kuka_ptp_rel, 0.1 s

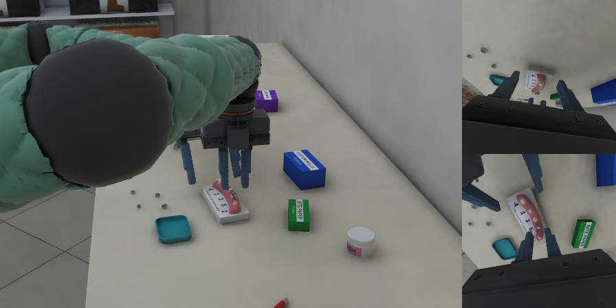R joints 115 30 -114 98 -70 77 -18, 791 -70 61, 0 0 -100, 98 -18 0, 24. L joints 89 39 -85 102 107 -64 -32, 780 11 37, -1 -57 -82, 100 -2 0, 76. Torso joints 452. Camera 475 -945 541, 30 86 -42, 94 -34 -1

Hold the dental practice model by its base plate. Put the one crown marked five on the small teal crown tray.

R: PTP_REL {A1 -0.24, A2 -0.05, A3 -0.08, A4 0.07, A5 -0.24, A6 -0.23, A7 0.15}
L: PTP_REL {A1 -0.23, A2 -0.23, A3 -0.07, A4 -0.10, A5 -0.28, A6 0.20, A7 0.06}
